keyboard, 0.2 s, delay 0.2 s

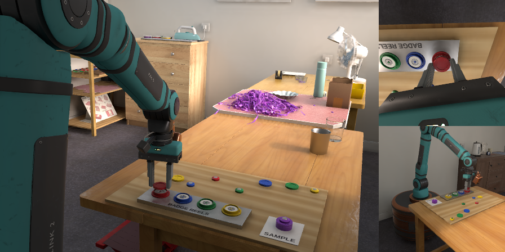R -69 451 951, 0 100 0, -97 0 22, 39. Camera 508, 1 29 96, 100 -3 0

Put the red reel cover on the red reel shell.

> x6
